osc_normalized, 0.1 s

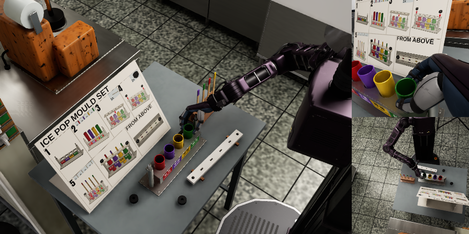R 446 -22 113, 3 73 -68, 100 -4 0, 32, tips 13 15 105, 17 60 106, 3 59 106, -11 58 102, -23 63 92. Base. Camera 156 710 1220, 25 -55 -80, -90 -43 1

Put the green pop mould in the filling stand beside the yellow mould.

[0.000, 0.000, 0.000, 0.005, -0.002, 0.004, 0.61, 0.003, 0.022, -0.005, 0.000, -0.008, 0.000, 0.000, 0.000, 0.000, 0.000, 0.000, 0.000, 0.000, 0.000, 0.000, 0.000, 0.000, 0.000]
